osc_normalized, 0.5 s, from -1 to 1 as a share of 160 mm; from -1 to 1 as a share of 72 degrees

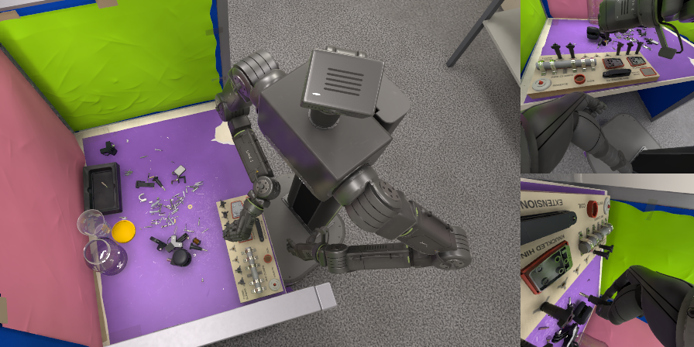R 321 -16 94, 75 -39 -54, 46 89 0, 1, tips 13 28 104, 13 48 106, 5 37 56, -8 36 49, -18 35 45. L 120 128 41, -48 -49 -73, -88 30 38, 81, tips 13 10 103, 18 -89 104, 3 -90 105, -11 -90 102, -24 -88 86. Base. Camera 457 249 1385, -25 -26 -93, -79 61 4

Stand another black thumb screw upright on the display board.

[-0.027, 0.007, -0.090, 0.002, -0.014, -0.017, 1.00, 0.000, 0.000, 0.000, 0.002, 0.010, 0.003, 0.000, 0.000, 0.000, 0.000, 0.000, 0.000, 0.000, 0.000, 0.000, 0.000, 0.000, 0.000, 0.000, 0.000, 0.000, -1.00, 0.000, 0.000, 0.000, 0.000, 0.000, 0.000, 0.000, 0.000, 0.000, 0.000, 0.000, 0.000, 0.000, 0.000, 0.000, 0.000, 0.000, 0.000]
